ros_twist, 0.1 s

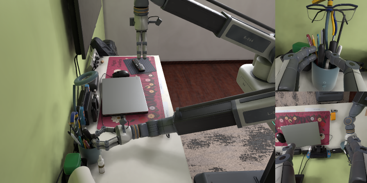R 647 -176 392, 0 0 -100, 0 100 0, 126, tips 0 -75 146, 12 74 147, -12 74 147. L 842 84 117, 98 21 -1, 21 -98 1, 21, tips 0 19 145, 12 -19 147, -12 -19 146. Camera 705 791 820, -4 -83 -56, -100 4 0

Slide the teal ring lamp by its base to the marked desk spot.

right_twist: {linear: {x: 0.000, y: 0.000, z: 0.000}, angular: {x: 0.00, y: 0.00, z: 0.00}}
right_gripper: {position: 0.126}
right_thumb: {thumb_x: 0.000, thumb_y: 0.000, thumb_z: 0.000}
right_index: {index_x: 0.000, index_y: 0.000, index_z: 0.000}
right_middle: {middle_x: 0.000, middle_y: 0.000, middle_z: 0.000}
left_twist: {linear: {x: -0.051, y: -0.012, z: 0.006}, angular: {x: 0.00, y: 0.05, z: 0.00}}
left_gripper: {position: 0.056}
left_thumb: {thumb_x: 0.000, thumb_y: 0.090, thumb_z: -0.004}
left_index: {index_x: 0.000, index_y: -0.081, index_z: 0.000}
left_middle: {middle_x: 0.000, middle_y: -0.087, middle_z: 0.000}
